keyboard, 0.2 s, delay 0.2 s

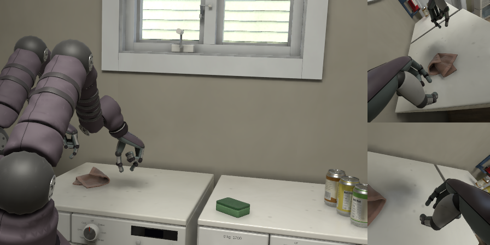R -188 374 1463, -9 99 12, 80 0 60, 12, tips 15 21 139, 15 62 141, 7 35 80, -9 33 70, -22 32 63. L -452 373 1624, 0 100 0, -100 0 -7, 15, tips 15 -20 139, 15 -64 140, 7 -35 80, -9 -32 70, -22 -32 63. Camera 467, 1 14 99, 100 -4 0

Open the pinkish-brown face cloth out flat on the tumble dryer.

R> a38 f14 w18 i1 e1 j1 x1 L> x1
